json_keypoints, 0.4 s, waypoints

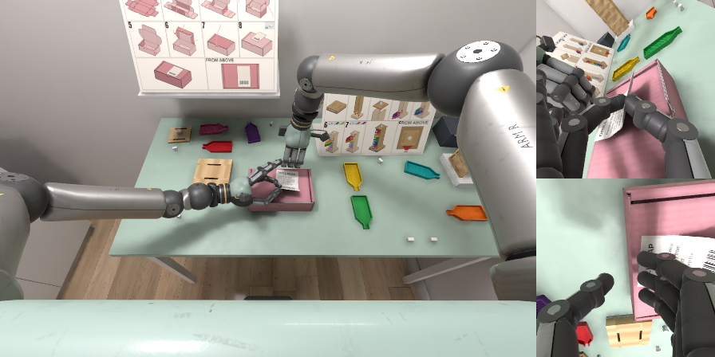R 608 -72 909, -7 14 -99, -100 0 7, 24, tips 0 -22 145, 23 21 147, 0 20 147, -23 21 147. L 490 -26 908, 22 -96 -17, -70 -3 -72, 0, tips 0 6 143, 23 -85 142, 0 -5 146, -23 -77 145. Base. Head 0 56. Camera 127 1 1505, 56 0 -83, 0 -100 0
{"right": {"points": [616.3, -88.3, 1027.1, 629.9, -71.7, 907.0, 585.8, -71.7, 910.2], "thumb": [0.0, -21.7, 144.9], "index": [23.0, 20.6, 146.9], "middle": [0.0, 20.2, 146.9], "ring": [-23.0, 20.7, 146.8]}, "left": {"points": [463.7, 89.2, 928.3, 483.1, -26.5, 901.2, 497.0, -25.8, 915.5], "thumb": [0.0, 6.4, 143.2], "index": [23.0, -84.9, 142.5], "middle": [0.0, -5.0, 145.7], "ring": [-23.0, -77.4, 145.2]}, "base": [0.0, 0.0, 0.000], "head": [0.002, 0.977]}

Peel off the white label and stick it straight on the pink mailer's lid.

{"right": {"points": [615.9, -90.6, 1025.7, 630.2, -74.0, 905.5, 584.9, -73.9, 908.8], "thumb": [0.0, -22.6, 145.1], "index": [23.0, 20.4, 147.0], "middle": [0.0, 20.6, 147.0], "ring": [-23.0, 20.6, 146.9]}, "left": {"points": [460.1, 84.4, 928.5, 479.4, -31.3, 901.3, 493.5, -30.6, 915.9], "thumb": [0.0, -10.9, 134.1], "index": [23.0, -84.8, 142.5], "middle": [0.0, 28.8, 121.7], "ring": [-23.0, -78.2, 145.2]}}
